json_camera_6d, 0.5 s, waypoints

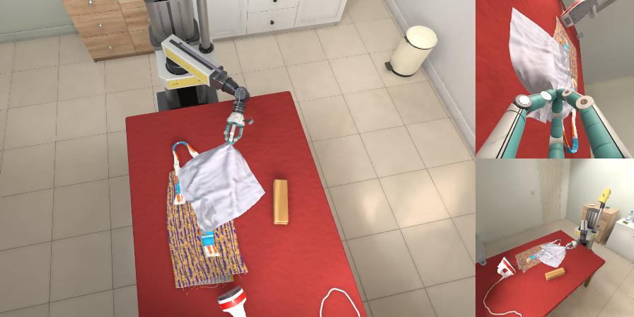R -33 -85 1709, -23 97 -4, -87 -22 -44, 0, tips 0 -6 146, 7 6 149, -5 8 145. Camera 1603, 1 -45 -89
{"arm": {"position": [-0.033, -0.085, 1.709], "rotation": [0.432, 0.064, -0.900, -0.873, -0.222, -0.435], "gripper": 0.000, "thumb": [0.000, -0.006, 0.146], "index": [0.007, 0.006, 0.149], "middle": [-0.005, 0.008, 0.145]}}

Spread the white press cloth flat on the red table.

{"arm": {"position": [0.013, -0.174, 1.753], "rotation": [0.419, 0.067, -0.906, -0.884, -0.196, -0.423], "gripper": 0.011, "thumb": [0.000, 0.011, 0.136], "index": [-0.018, -0.010, 0.130], "middle": [0.011, -0.006, 0.132]}}
